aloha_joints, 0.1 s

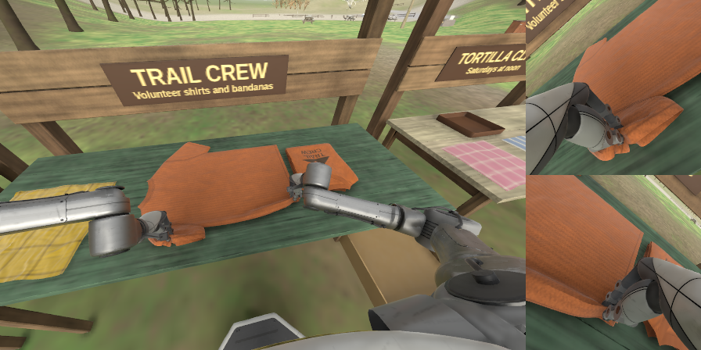R joints 26 52 -49 122 24 -78 65, 566 -248 842, -8 0 -100, 100 -1 -8, 0, tips 17 43 136, 26 56 136, 9 59 137, -11 51 132. L joints 63 73 -83 131 -143 66 -93, 470 240 877, -5 0 -100, -100 1 5, 0, tips 17 -44 135, 26 -58 137, 4 -55 135, -11 -52 132. Torso joints 745. Base. Head -12 45. Camera 135 -17 1446, 69 -15 -71, -21 -98 0
[1.108, 1.270, -1.441, 2.292, -2.487, 1.158, -1.623, 0.00, 0.017, -0.044, 0.135, 0.026, -0.058, 0.137, 0.004, -0.055, 0.135, -0.011, -0.052, 0.132, 0.462, 0.914, -0.849, 2.134, 0.426, -1.370, 1.129, 0.00, 0.017, 0.043, 0.136, 0.026, 0.056, 0.136, 0.009, 0.059, 0.137, -0.011, 0.051, 0.132, 0.745, 0.000, 0.000, 0.000, -0.210, 0.786]

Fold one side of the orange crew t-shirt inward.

[1.151, 1.288, -1.430, 2.264, -2.396, 1.135, -1.674, 0.00, 0.023, -0.086, 0.112, 0.020, -0.032, 0.124, 0.005, -0.043, 0.129, -0.011, -0.052, 0.132, 0.488, 0.918, -0.837, 2.129, 0.484, -1.388, 1.117, 0.00, 0.023, 0.087, 0.112, 0.020, 0.032, 0.124, 0.006, 0.044, 0.129, -0.011, 0.052, 0.132, 0.745, 0.000, 0.000, 0.000, -0.212, 0.785]
